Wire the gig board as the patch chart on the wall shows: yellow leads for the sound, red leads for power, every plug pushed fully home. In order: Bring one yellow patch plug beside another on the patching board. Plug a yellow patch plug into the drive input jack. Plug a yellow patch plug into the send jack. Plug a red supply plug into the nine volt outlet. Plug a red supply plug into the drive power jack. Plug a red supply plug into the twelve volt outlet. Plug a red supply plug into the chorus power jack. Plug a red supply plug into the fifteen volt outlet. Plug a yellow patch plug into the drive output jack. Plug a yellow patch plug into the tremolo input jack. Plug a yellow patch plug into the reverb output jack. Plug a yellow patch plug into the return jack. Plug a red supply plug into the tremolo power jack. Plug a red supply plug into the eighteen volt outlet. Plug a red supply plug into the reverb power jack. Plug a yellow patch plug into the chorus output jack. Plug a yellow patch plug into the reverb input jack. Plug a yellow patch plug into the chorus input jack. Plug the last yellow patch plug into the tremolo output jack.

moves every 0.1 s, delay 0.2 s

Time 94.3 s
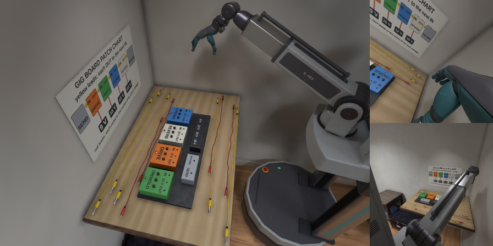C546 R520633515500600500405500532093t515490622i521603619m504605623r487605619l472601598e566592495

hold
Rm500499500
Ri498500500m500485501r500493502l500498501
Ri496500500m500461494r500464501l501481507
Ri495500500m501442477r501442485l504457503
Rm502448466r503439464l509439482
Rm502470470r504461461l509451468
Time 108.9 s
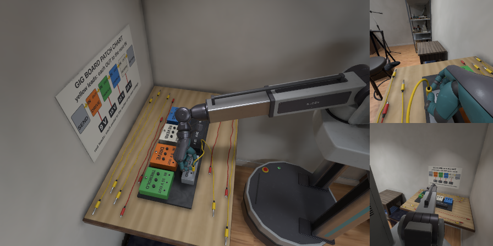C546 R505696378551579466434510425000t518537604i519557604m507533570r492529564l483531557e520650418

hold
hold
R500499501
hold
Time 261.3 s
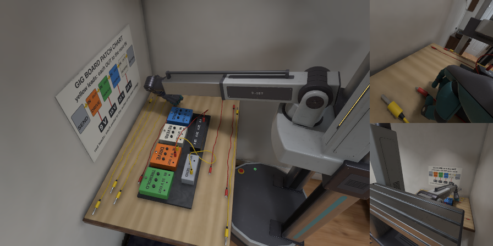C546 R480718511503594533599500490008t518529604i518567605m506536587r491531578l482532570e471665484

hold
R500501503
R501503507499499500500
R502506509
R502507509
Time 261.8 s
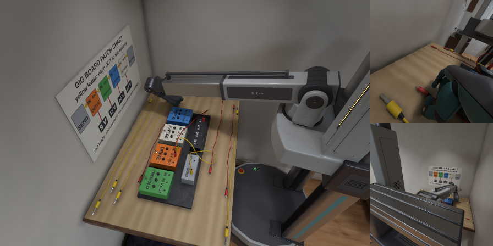C546 R480719512503595532599500490008t518529604i518567605m506536587r491531578l482532570e472666485

R501507507
R500507504
R500507502
R500506501
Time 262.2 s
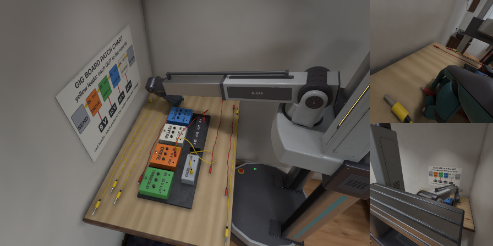C546 R480722515503595532600500490008t518529604i518567605m506536587r491531578l482532570e472668488

R500506501
hold
Rt500501500
R500505501t500504500i500497500m500499499r500500498l501500499
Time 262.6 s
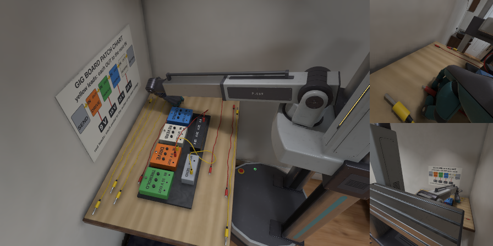C546 R480723515503595532600500490008t518529603i518566604m506536587r491531578l482532570e472669488

Rt500508498i501493498m500498496r500499496l501500497
Rt500511497i501490497l502499496
Rm500498496r500499496l502499496
Rt500505499i501496499m500498496r500499496l502500496
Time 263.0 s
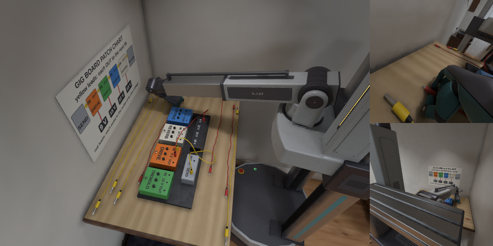C546 R480723515503595532600500490001t518532602i519562603m506535585r491531576l482532568e472669488

Rt500501501i500500501m501498496r500499496l502500496
R501504500t499497503i499504503m501499496r500499496l501499496
Rt499499502i499502502m500500498r500500496l500500499
Rt499503500i500499500l500501501
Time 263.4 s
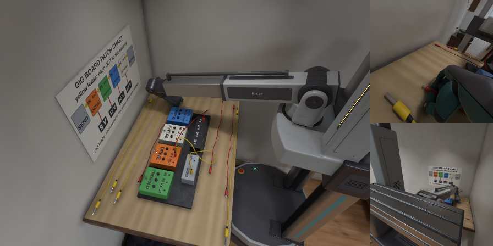C546 R480724515503595532600500490000t519536601i519559602m507533580r491530572l484531563e472669488

R500505501t500507498i501495498m500500498r500500497l500501500
Rt500508497i501494497m500500496r500499496l500500498
Rt500509497i502491496m500499496l501500497
Rm500499496r500499496l501500497
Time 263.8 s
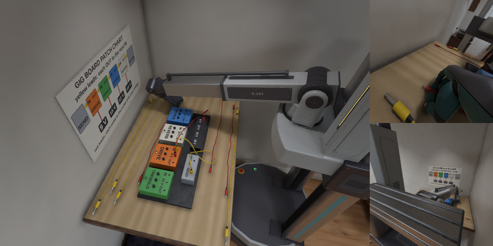C546 R480723515503595532600500490000t519537601i519559602m507533578r492530570l483531561e472669488

Rm500500496r500500496
Rm500500497
hold
R500504501m500500498r500500497
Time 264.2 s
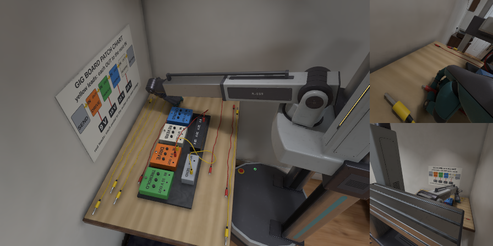C546 R480723515503595532600500490000t519538602i521559603m507532572r492529566l483531557e472669488

R500503501
R500501501
R500500501
R500498501
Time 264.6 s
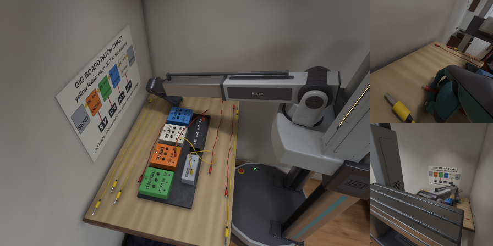C546 R480723515503595532600500490000t519538602i521559603m507532570r492529565l483531557e472669488

R500495500
R500494500t501506496i499495497l501500500
Rt501503498i499498499
hold
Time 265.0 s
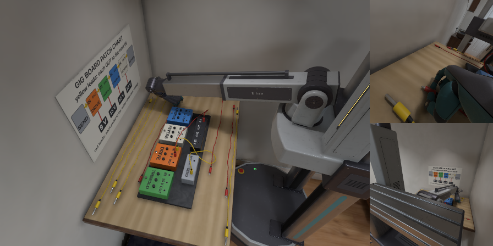C546 R480722515503595532600500490000t518538603i521558603m507532570r492529565l483531557e472668488

Ri500497499l500500501
hold
hold
hold
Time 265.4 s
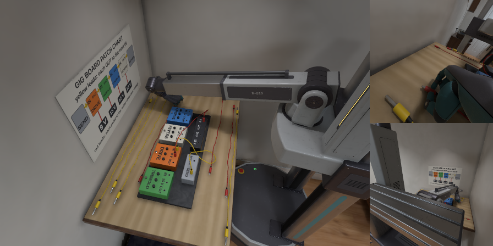C546 R480721515503595532600500490000t518538603i519559604m507532570r492529564l483531556e472667488

R500500500t500505498i501495498
hold
hold
R500495498
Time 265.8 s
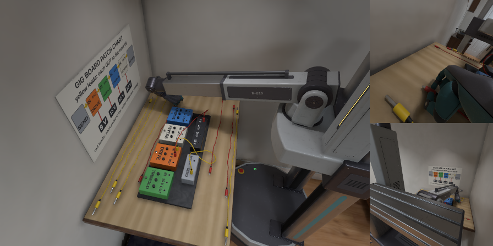C546 R480721515503595532600500490000t518537603i519559604m507532570r492529564l483531556e472667488

R499488496501499501500
R499479492502496504500
R498472488503494508500
R498464483505492511500
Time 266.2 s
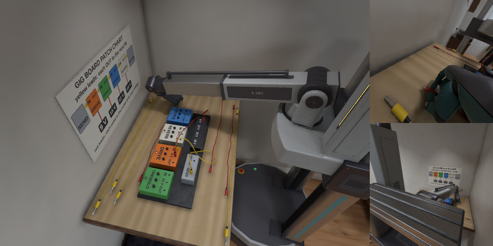C546 R480718514501594533600501492000t518538604i519559604m507532570r492529564l483531556e474663485

R498458479506490513500
R498455477506488514500
R497455478506488514500t500504499i501497498
R496457478505489513500t499497502i500500501m499504517r499503514l499502514
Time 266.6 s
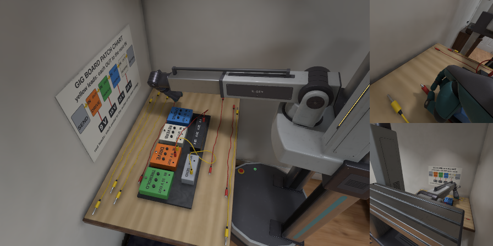C546 R478702506481591538598518505000t518541602i520555602m507532570r492529564l483531556e485645471

R498472486503493509500t499500502i500498500
Rt500501502
Rt500503501i500498500r500501503
R499500501
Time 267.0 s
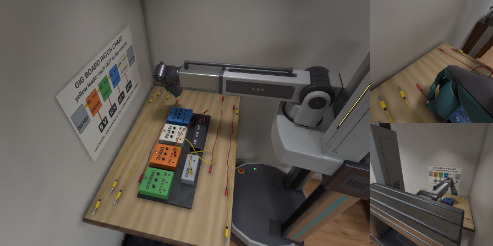C546 R477687499462584539593533519000t518541603i520554603m506535585r491531577l482532568e493634462

R499494502500500501500t499500500i500501500
R497486504501500502500t499494500i499506501
R489487513500503501500t499489500i498511501
R478495523499506499500t500488501i498511502
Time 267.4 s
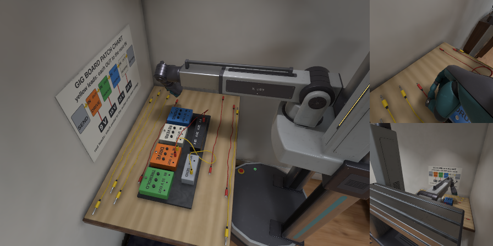C546 R476685499461583540592534519000t517542604i519555603m506536587r491532578l482533570e493632463

R474513528496509495500t501491501i499507501
R479532526494511491500
R490544521494511488500t501498499
R500549514494510486500
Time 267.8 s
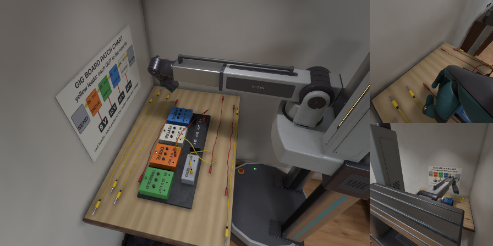C546 R468687508469586540595530509007t517530605i518566605m506536587r491532578l482533570e478636475

R514545506493510487500
R526539500493510488500
R528531496495508490500
R523525496497505493500
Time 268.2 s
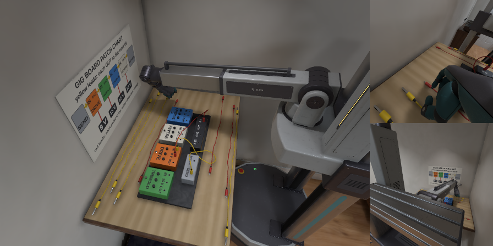C546 R472707513492593535599511492008t518528604i518567605m506536587r491532578l482533570e470654485

R514519497498502495500
R507516499498501497500
R502510500499500498500
hold
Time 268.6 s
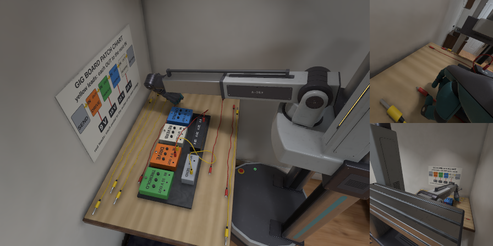C546 R480717511504595531599501486008t518528604i518567605m506536587r491532578l482533570e472664486

R500501500
hold
hold
R501502503
R503505507499500500500
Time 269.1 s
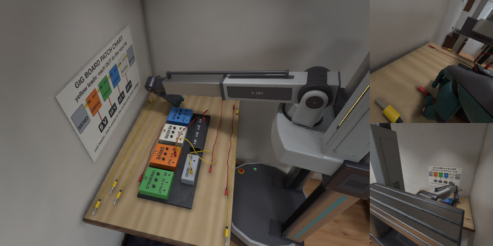C546 R481719511505595531599500486008t518528604i518567605m506536587r491532578l482533570e472665486

R503507509
R502507508
R501507506
R501507504
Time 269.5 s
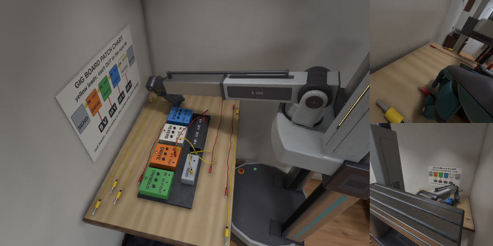C546 R482721514505595530599500486008t518528604i518567605m506536587r491532578l482533570e473667489

R500507502
R500506501
R500506501
hold
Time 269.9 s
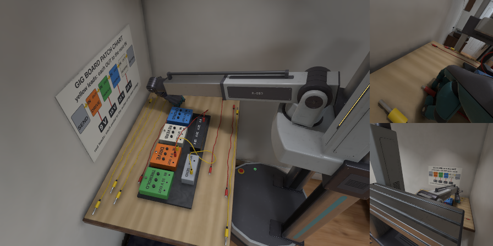C546 R482723515505595530599500486008t518528604i518566604m506536587r491532578l482533570e473669489

R499505501t499501500
Rt500506499i501496499m500499498r500499497l501499499
Rt500510497i501491497m501498496r500499496l501499496
R500504501t501512496i502488495r500499496l502499496
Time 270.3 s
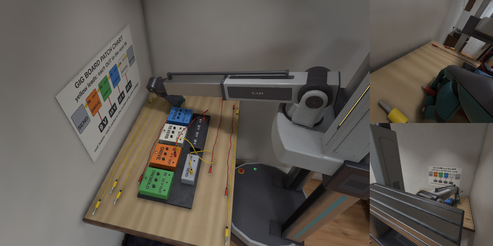C546 R482723515505595530599500486007t518529603i518567604m506536587r491532578l482533570e473669489

Rm500498496r500499496l502499496
R501503501t499495503i499506503m500501503r500501503l500501502
R501504501500500500500t498493504i498508505m500501503r500501503l499501505
R500500500t498492504i498509505
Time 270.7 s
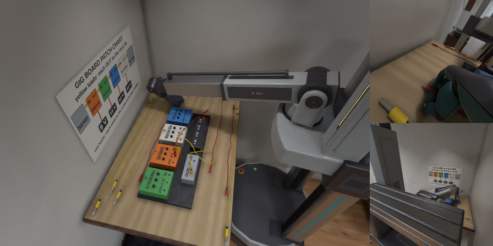C546 R482724515504595530599500486000t519536601i520558601m507534582r492530574l483531565e473669489

R499500500t498492504i498509505m500501502
hold
Ri498507503
hold
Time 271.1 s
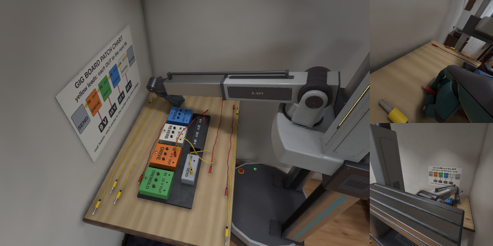C546 R482723515504595530599500486004t517530604i518564604m507536586r492531578l482532570e473668489

Rt500500501i500499501
Rt500503500i500496500
R500502501t500504500
Rt500505500i501495499
Ri501495499
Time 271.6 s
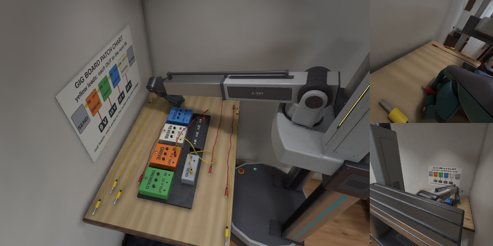C546 R482723515504595530599500486004t517530604i518563605m507536587r492531578l482532570e473668489

R500501500t500503500i501495499
Rt500503500i501495499
Rt500500499i500499499
Rt500504497i500495497m500499497r500499497l501500499
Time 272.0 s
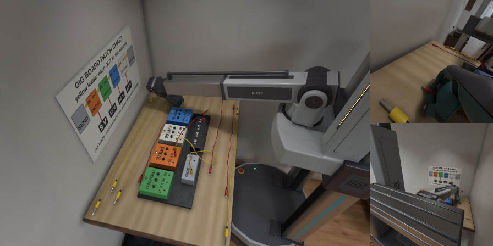C546 R482723515504595530599500486000t518533604i519558604m507536587r492531578l482532570e473668489

Rt501509495i502492494m500498496r500499496l501499496
Rt501511494i502490493m500498496l502499496
Rt500506497i501493496m500498496r500499496l502499496
R500499501t500502498i498496498m500498496r500499496l502500496
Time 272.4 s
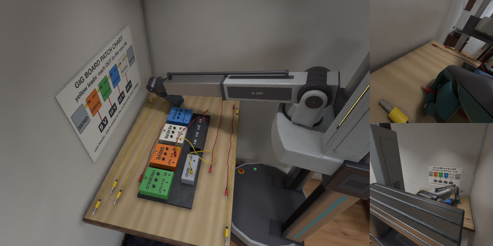C546 R482723515504595530599500486000t518536603i520556603m507535584r492531576l482531568e473669489

R499497501m500498496r500499496l501499496
R498495501501500501500m500499496r500499496l501499496
R498493502m500499496r500499496l500499496
R497490502501499502500m500499496r500499496
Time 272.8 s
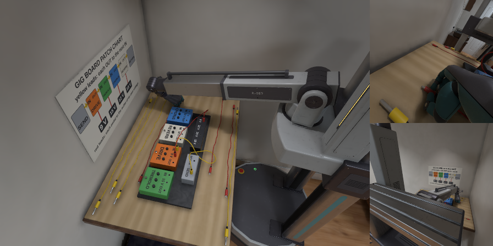C546 R482722515504595530599500486000t518536603i519557604m507532579r492530572l484530562e473668489

R496488502501499503500m500499496r500499496
R496486502501499504500m500500496r500499496l500501499
R496485503501499504500
R495484503502498504500
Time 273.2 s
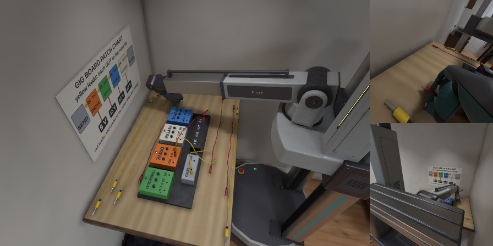C546 R480718516501595532599504487000t518536603i519557604m507531575r492528568l483530559e473662489

R495484502502498504500m500501498r500500497l500501499
R497488501501499503500
hold
Rm500500498r499501498
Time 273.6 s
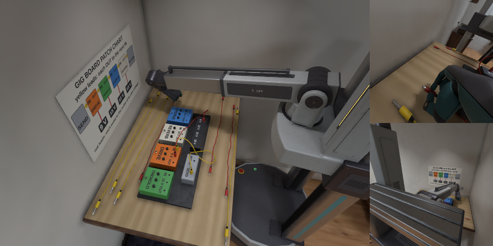C546 R478711516494594534599510489000t518536603i519557603m507532572r492528565l483531557e475656488

Ri501495497
Ri501496497m500500499
R498505502499498500500
R496512503498496500500
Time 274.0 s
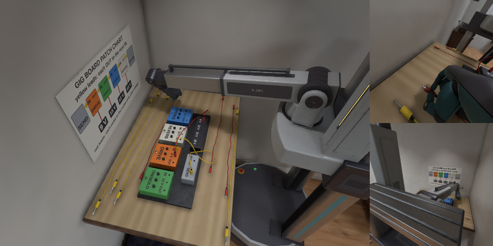C546 R478711516494594534599511489000t518536603i519557603m507532570r492529564l483531556e475656488

R495516503498495500500
R493518503499495500500
R491515503500495499500
R490512504500494499500
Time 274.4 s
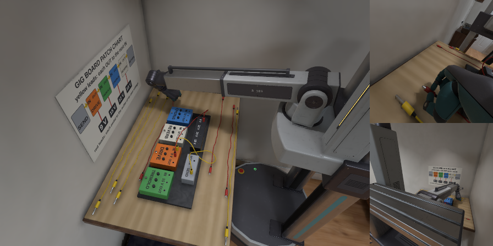C546 R476716517492595532599510494000t519536603i519557603m507532570r492529564l483531556e473661489

R490507505500494499500i501495498r500500499
R489504506500496499500i500496498
R491501505
R494500504
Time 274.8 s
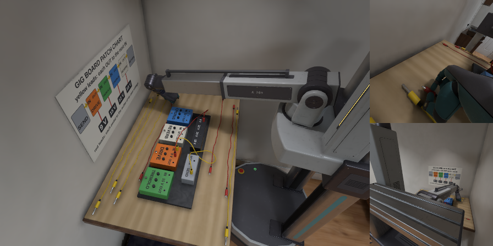C546 R472720519491595531600509502000t518536603i519557603m507532570r492529564l483531556e469664489

R500500501500501500500i501496498
R505501499500503499500
R510501497500505497500
R512502496500506496500
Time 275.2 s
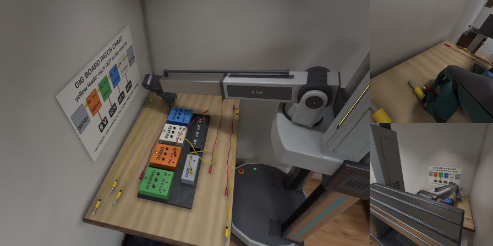C546 R471720520492595531600508502000t518536603i519557603m507532570r492529564l483531556e468665490

R511503496500506495500
R509503496500506495500
R505502498500504497500
hold
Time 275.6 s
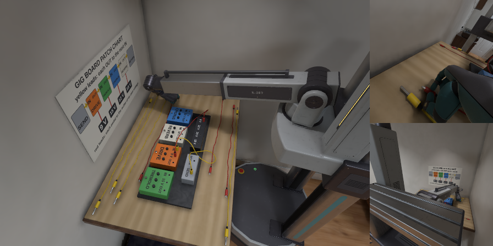C546 R475721518500595532600502494000t518536603i520557603m507532570r492529564l483531556e469667490

hold
R500500500499500499500
hold
R500501501
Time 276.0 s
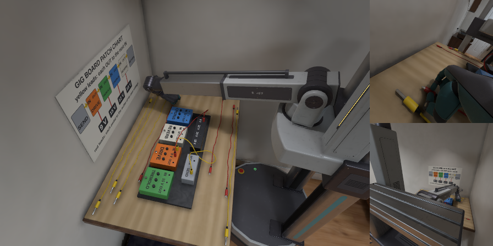C546 R476722518503595531600500491000t518536603i520557603m507532570r492529564l483531556e468668490

R501502500
R501503500499500500500
R501503500
R500504500
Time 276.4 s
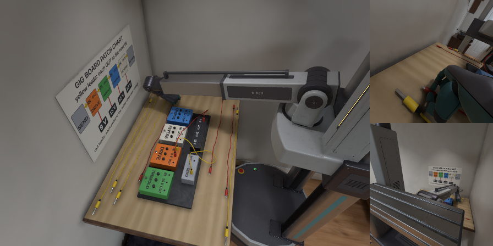C546 R477722518503595531600499491000t519536603i520556603m507532570r492529564l483531556e468668491

R500500500t499503497
Rt499504497i501495498
hold
hold
